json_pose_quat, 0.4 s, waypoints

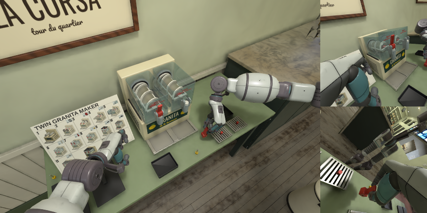R 489 -154 111, 8 41 -91, -97 26 3, 6, tips 21 37 153, 24 73 155, 9 55 79. L 540 283 226, 4 -37 -93, -92 36 -18, 28, tips 24 -24 133, 25 -92 135, 8 -54 92. Base. Camera 189 301 869, 58 -31 -75, -50 -87 -2
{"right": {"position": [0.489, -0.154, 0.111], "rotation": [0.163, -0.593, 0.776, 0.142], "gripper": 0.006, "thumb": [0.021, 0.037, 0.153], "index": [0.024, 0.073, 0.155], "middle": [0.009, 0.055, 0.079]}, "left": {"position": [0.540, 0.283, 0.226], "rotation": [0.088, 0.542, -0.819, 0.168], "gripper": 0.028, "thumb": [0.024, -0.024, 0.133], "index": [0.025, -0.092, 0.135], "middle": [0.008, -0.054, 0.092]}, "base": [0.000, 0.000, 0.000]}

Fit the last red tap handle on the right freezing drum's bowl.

{"right": {"position": [0.518, -0.127, 0.243], "rotation": [0.191, -0.394, 0.894, 0.102], "gripper": 0.000, "thumb": [0.023, 0.058, 0.147], "index": [0.027, 0.054, 0.148]}, "left": {"gripper": 0.029, "index": [0.025, -0.092, 0.134]}}
